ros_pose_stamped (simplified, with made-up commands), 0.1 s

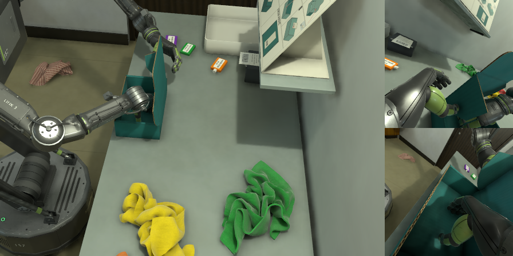R 532 -38 817, 1 0 -100, 8 100 0, 64, tips 15 8 124, 21 89 125, 4 85 125, -13 89 121, -27 91 109. L 599 117 933, 0 -94 -35, -100 0 -1, 54, tips 15 -11 125, 21 -81 125, 4 -80 125, -13 -81 122, -27 -83 109. Base. Camera 746 -1185 2028, -2 68 -74, 100 7 4
right_pose: {position: {x: 0.5320, y: -0.0379, z: 0.8169}, orientation: {x: 0.038, y: 0.999, z: 0.001, w: 0.004}}
right_gripper: {position: 0.0637}
right_thumb: {thumb_x: 0.0146, thumb_y: 0.0085, thumb_z: 0.1242}
right_index: {index_x: 0.0214, index_y: 0.0892, index_z: 0.1255}
right_middle: {middle_x: 0.0044, middle_y: 0.0851, middle_z: 0.1248}
right_ring: {ring_x: -0.0127, ring_y: 0.0887, ring_z: 0.1213}
right_little: {little_x: -0.0273, little_y: 0.0906, little_z: 0.1087}
left_pose: {position: {x: 0.5986, y: 0.1168, z: 0.9326}, orientation: {x: 0.580, y: -0.582, z: 0.404, w: 0.401}}
left_gripper: {position: 0.0539}
left_thumb: {thumb_x: 0.0146, thumb_y: -0.0114, thumb_z: 0.1247}
left_index: {index_x: 0.0206, index_y: -0.0805, index_z: 0.1254}
left_middle: {middle_x: 0.0037, middle_y: -0.0801, middle_z: 0.1253}
left_ring: {ring_x: -0.0127, ring_y: -0.0806, ring_z: 0.1216}
left_little: {little_x: -0.0271, little_y: -0.0825, little_z: 0.1089}
base: {forward: 0.0000, left: 0.0000, turn_left: 0.000}

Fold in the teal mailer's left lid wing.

right_pose: {position: {x: 0.5298, y: -0.0410, z: 0.8036}, orientation: {x: 0.037, y: 0.999, z: -0.009, w: 0.001}}
right_gripper: {position: 0.0660}
right_thumb: {thumb_x: 0.0146, thumb_y: 0.0064, thumb_z: 0.1251}
right_index: {index_x: 0.0212, index_y: 0.0867, index_z: 0.1251}
right_middle: {middle_x: 0.0042, middle_y: 0.0872, middle_z: 0.1251}
right_ring: {ring_x: -0.0127, ring_y: 0.0881, ring_z: 0.1213}
right_little: {little_x: -0.0272, little_y: 0.0903, little_z: 0.1085}
left_pose: {position: {x: 0.5994, y: 0.1158, z: 0.9320}, orientation: {x: 0.580, y: -0.581, z: 0.404, w: 0.402}}
left_gripper: {position: 0.0568}
left_thumb: {thumb_x: 0.0169, thumb_y: -0.0083, thumb_z: 0.1243}
left_index: {index_x: 0.0205, index_y: -0.0807, index_z: 0.1254}
left_ring: {ring_x: -0.0126, ring_y: -0.0808, ring_z: 0.1216}
left_little: {little_x: -0.0271, little_y: -0.0816, little_z: 0.1089}
base: {forward: 0.0000, left: -0.0001, turn_left: 0.000}
